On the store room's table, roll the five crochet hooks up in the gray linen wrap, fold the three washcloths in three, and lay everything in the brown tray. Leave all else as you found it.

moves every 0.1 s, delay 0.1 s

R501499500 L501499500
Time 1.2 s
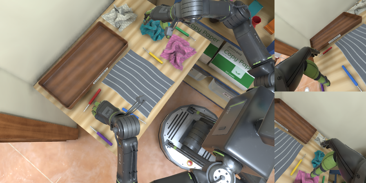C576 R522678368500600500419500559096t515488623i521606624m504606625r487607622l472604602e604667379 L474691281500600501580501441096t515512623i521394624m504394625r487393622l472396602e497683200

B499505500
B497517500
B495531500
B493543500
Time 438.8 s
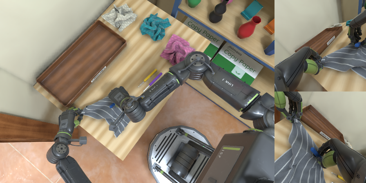C576 R478717297500600508431495572008t517537623i521560625m504560624r487556621l472558610e558666321 L435718281524591533527526407000t516456622i521443625m504446624r488448622l473446609e476682185

hold
hold
hold
hold
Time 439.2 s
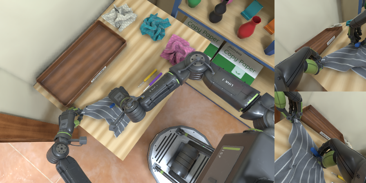C576 R478717297500600508431495572008t517537623i521560625m504560624r487556621l472558610e558666321 L435718281524591533527526407000t516456622i521443625m504446624r488448622l473446609e476682185

hold
hold
hold
hold
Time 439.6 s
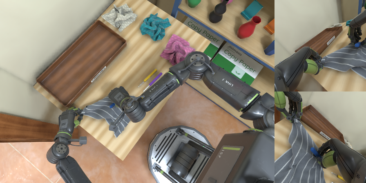C576 R478717297500600508431495572008t517537623i521560625m504560624r487556621l472558610e558666321 L435718281524591533527526407000t516456622i521443625m504446624r488448622l473446609e476682185

hold
hold
hold
hold
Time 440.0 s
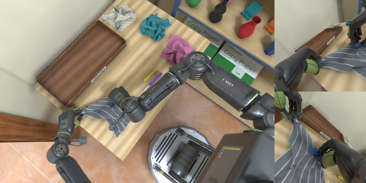C576 R478717297500600508431495572008t517537623i521560625m504560624r487556621l472558610e558666321 L435718281524591533527526407000t516456622i521443625m504446624r488448622l473446609e476682185

hold
hold
hold
hold
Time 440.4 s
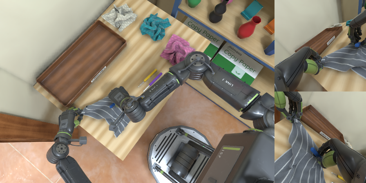C576 R478717297500600508431495572008t517537623i521560625m504560624r487556621l472558610e558666321 L435718281524591533527526407000t516456622i521443625m504446624r488448622l473446609e476682185

hold
hold
hold
hold
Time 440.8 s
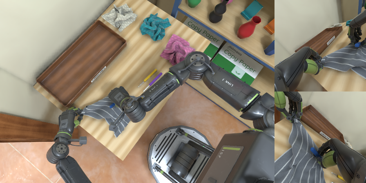C576 R478717297500600508431495572008t517537623i521560625m504560624r487556621l472558610e558666321 L435718281524591533527526407000t516456622i521443625m504446624r488448622l473446609e476682185

hold
hold
hold
hold
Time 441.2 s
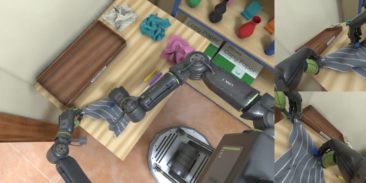C576 R478717297500600508431495572008t517537623i521560625m504560624r487556621l472558610e558666321 L435718281524591533527526407000t516456622i521443625m504446624r488448622l473446609e476682185

hold
hold
hold
R502498501499498500500
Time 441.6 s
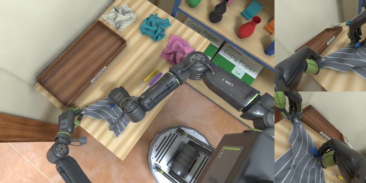C576 R478717297500600508431495572008t517537623i521560625m504560624r487556621l472558610e558666321 L435718281524591533527526407000t516456622i521443625m504446624r488448622l473446609e476682185

R503497501499494501500
R504496501499492501500
R504496502499491500500
R504496502499490500500
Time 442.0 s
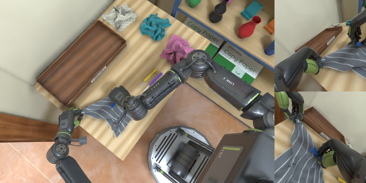C576 R478717297499600507426495567008t517537623i521560625m504560624r487556621l472558610e560666323 L435718281524591533527526407000t516456622i521443625m504446624r488448622l473446609e476682185

R505497502499489501500
R505496502499488501500
R505496502499488500500
R505496502499487500500e512495510
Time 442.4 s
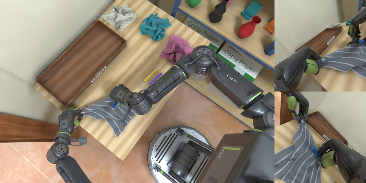C576 R480715298498600505415495552008t517537622i521560625m504559624r487556621l472558610e566665328 L435718281524591533527526407000t516456622i521443625m504446624r488448622l473446609e476682185

R506495502499486500500e514495511
R506495502499485501500e515496511
R506495502499484501500
R506495502499484500500
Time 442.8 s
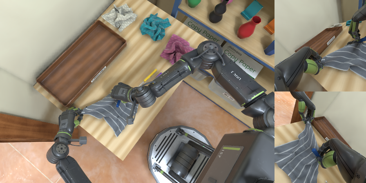C576 R482714298496600503406496533008t516537623i521560625m504560624r487556621l472558610e572663332 L435718282524591533527526407000t516456622i521443625m504446624r488448622l473446609e476682185

R506495502499483500500
R507496501499483500500 L501499500
R507496501499482500500
R507496501500482500500
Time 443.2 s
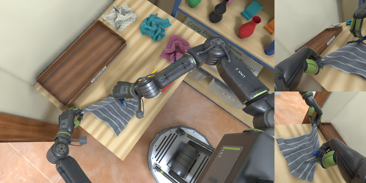C576 R484713299496600501401496511008t516537623i521560625m504560624r487556621l472558610e576662335 L435718282524591533527526407000t516456622i521443625m504446624r488448622l473446609e476682185

R507496502500482500500t502504500
R507497501500482499500i499496499
R507497502500482499500t503505499m500499500l500499500e505495503
R507497501500481500500r500499500e506497503
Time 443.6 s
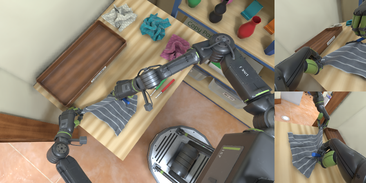C576 R486712299497600500402497481008t516536624i521561625m504559624r487556621l472558610e581660338 L435718282524591533527526407000t516456622i521443625m504446624r488448622l473446609e476682185

R507497501500481500500t503506498i500495498m500498500r500498500l500498500e505500502
R508498500500481499500t501504499e501503500
R508498500500481499500t500504499i500494498e499504499
R508498499500482499500e499504499
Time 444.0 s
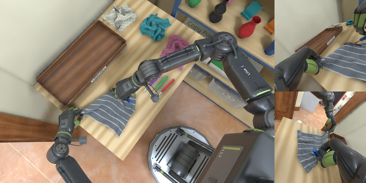C576 R489711300498600499410497457007t518538623i521561625m504558624r487555622l472557610e582660338 L435718282524591533527526407000t516456622i521443625m504446624r488448622l473446609e476682185

R508498499501482500500e496504498
R508499499501482500500e496503498
R508499499501482499500e495504497
R508498499501482499500e492504496
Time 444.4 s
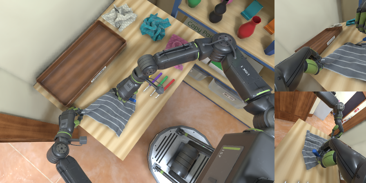C576 R492711300499600499426498432007t517537623i521560625m504557624r487554621l472556610e581662337 L435719282524591533527526407000t516456622i521443625m504446624r488448622l473446609e476683185

R508498499500483499500e492503496
R508498499500484500500
R508499499501484500500
R508500499501484500500
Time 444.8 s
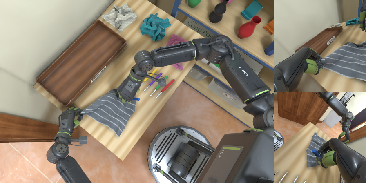C576 R495710299500600499446499416007t517537623i521560625m504557624r487554621l472556610e579663336 L435718282524591533527526407000t516456622i521443625m504446624r488448622l473446609e476682185

R508499499500485500500
R508499499500486500500
R508499499500487499500
R507499499500488499500
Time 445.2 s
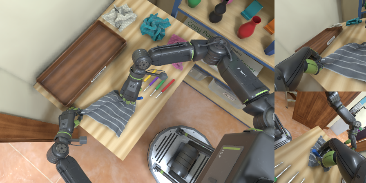C576 R498710299500600500465499406007t517537623i521560625m504557624r487554621l472556610e577664335 L435719282524591533527526407000t516456622i521443625m504446624r488448622l473446609e476682185

R507499499500489500500
R507499498500490500500
R507499498500491500500
R506499499500492500500
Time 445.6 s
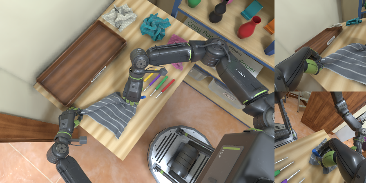C576 R501710299500600499481499402007t517537623i521560625m504557624r487554621l472556610e576665334 L435719282524591533527526407000t516456622i521443625m504446624r488448622l473446609e476682185

R505499499500493500500
R503499499500496500500
hold
hold
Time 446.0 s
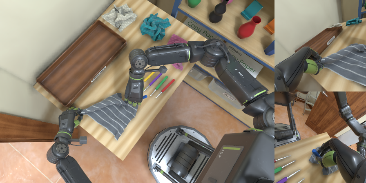C576 R502710298500600499489499401007t517537623i521560625m504557624r487554621l472556610e575665334 L435719282524591533527526407000t516456622i521443625m504446624r488448622l473446609e476682185

hold
hold
hold
Rt500506498i500495499
R502499500
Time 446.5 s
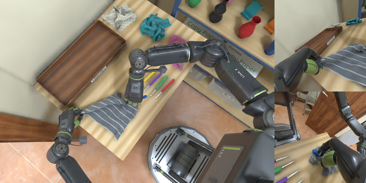C576 R502710298500600499489499401006t517537623i521560625m504557624r487554621l472556610e575665334 L435718282524591533527526407000t516456622i521443625m504446624r488448622l473446609e476682185

R505499500 L501498499
R508499500500499500500 L500497499
R510499500e507497504 L500496500
R511499500 L500496500
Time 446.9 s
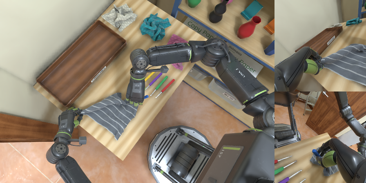C576 R504710299500600499490499401006t516538623i521561626m504557624r487554621l472556610e576665334 L434718281524591533527526407000t516456622i521443625m504446624r488448622l473446609e476682185

R511498500500499500500 L500496499
R512499500 L499496499
R513499500500499500500 L499496499
R513499500 L499497500
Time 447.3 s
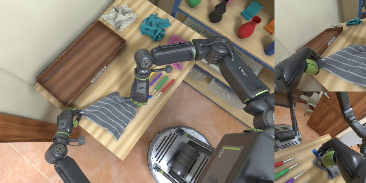C576 R509710299500600499491499400006t516538623i521561626m504557624r487554621l472556610e580664336 L434717281524591533527526407000t516456622i521443625m504446624r488448622l473446609e476682185

R513499500500499500500 L499496499
R512499500 L499496499
R511499500500499500500 L499496499
R510499500
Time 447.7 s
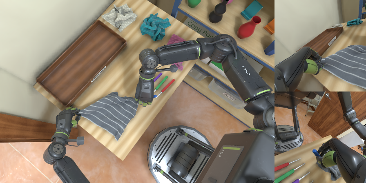C576 R514710299500600500492500400006t516538623i521561626m504557624r487554621l472556610e584664338 L433716281524591533527526407000t516456622i521443625m504446624r488448622l473446609e475681186

R509499500 L500497500
R506499499
Rt502504499i499494498
L501499499
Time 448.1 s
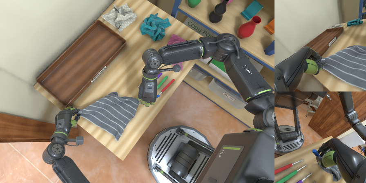C576 R517710299500600499492500400006t516538623i521561626m504557624r487554621l472556610e587665339 L433715281524591533527526407000t516456622i521443625m504446624r488448622l473446609e475681187

hold
hold
hold
R502499502500503500500
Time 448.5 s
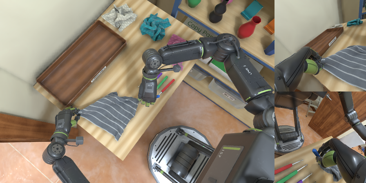C576 R516710299500600499492499400006t517538623i521561625m504557624r487554621l472556610e587665339 L432715281524591533527526407000t516456622i521443625m504446624r488448622l473446609e475681186

R502499505500506500500
R501499507500508500500
R501499507500509501500
R501499508500510501500
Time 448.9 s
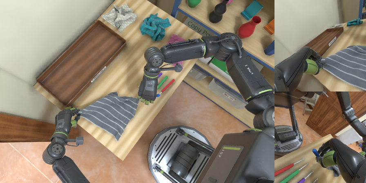C576 R517710302500600499482499402006t517538623i521561625m504557624r487554621l472556610e591665340 L432716281524591533527526407000t516456622i521443625m504446624r488448622l473446609e475681186

R501499509500511500500
R501498510500512500500
R501499510500513500500e513495504
R501499511500514500500e514494504
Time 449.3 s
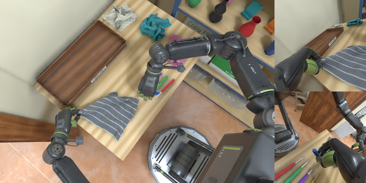C576 R517710305500600499467499406006t517538623i521561625m504557624r487554621l472556610e594665342 L432716281524591533527526407000t516456622i521443625m504446624r488448622l473446609e475681186

R501498511500515500500e512497503
R501499511500516500500
R500500511500516500500
R500499512500517500500
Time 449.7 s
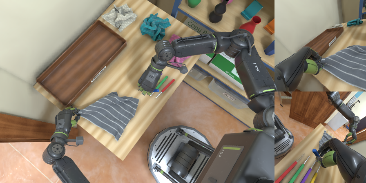C576 R516710311500600499444499417006t517538623i521561625m504557624r487554621l472556610e602663343 L433716281524591533527526407000t516456622i521443625m504446624r488448622l473446609e475681186

R500499511500517500500t500505498
R499499510500517501500
R498499510501518501500
R498499510501519500500
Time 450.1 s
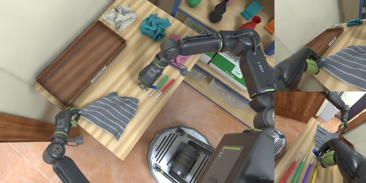C576 R516710315499600499427499432006t517538623i521561625m504557624r487554621l472556610e606662344 L433715281524591533527526407000t516456622i521443625m504446624r488448622l473446609e475681186

R498499510501519500500
R497500510501519501500
R497500510501519501500
R498501509501519501500e505494501
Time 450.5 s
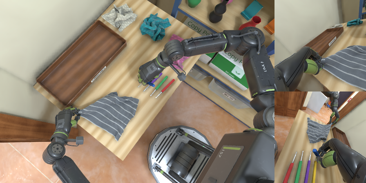C576 R514711321499600501409500459006t517538623i521561625m504557624r487554621l472556610e610661344 L433715281524591533527526407000t516456622i521443625m504446624r488448622l473446609e475681186

R498502508501518501500
R497501509501518501500
R497502508502519501500
R497503508502519501500
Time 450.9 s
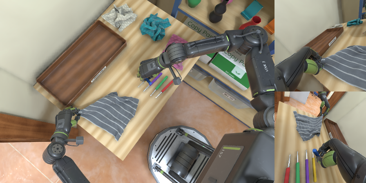C576 R513712324499600503402499482006t517538623i521561625m504557624r487554621l472556610e611660345 L433715281524591533527526407000t516456622i521443625m504446624r488448622l473446609e475681186

R497504507502518501500
R497503507502518501500
R497503507502518501500
R497504507502517501500
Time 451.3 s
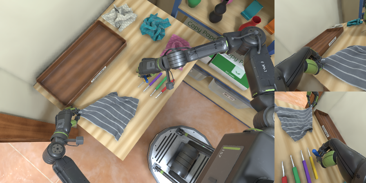C576 R512714328499600506400498509006t517538623i521560625m504557624r487554621l472556610e610661344 L433715281524591533527526407000t516456622i521443625m504446624r488448622l473446609e475681186

R497505507502516501500t500504500i500495499
R497505507502516501500t500503500i500496499m500500501
R498506507502515501500m500501501
R498507506502514500500t501505499m500500501r500499500l500499500
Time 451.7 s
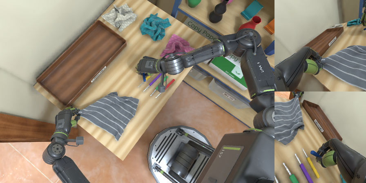C576 R510716331499600509405496532007t516536624i521560626m504557624r487554621l472556610e607663344 L432715281524591533527526407000t516456622i521443625m504446624r488448622l473446609e475681186

R498510506502514500500
R498512505502513500500
R499514505502512499500e487505497
R499513504501510499500t501506498i500496499m500499500r500499500l500499500
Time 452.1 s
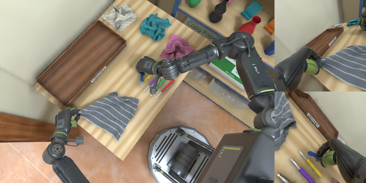C576 R509721334501599512414495550004t517539624i521558625m504558625r487554621l472555610e603666343 L432716281524591533527526407000t516456622i521443625m504446624r488448622l473446609e475681186

R498512504502509499500t499502499i500497500m500498500
R499512502502508499500t498500502i500498501m500496501r500498500l500498500
R499509502502507500500t498499502i500498501m500496501r500498500
Ri500496500m500495500
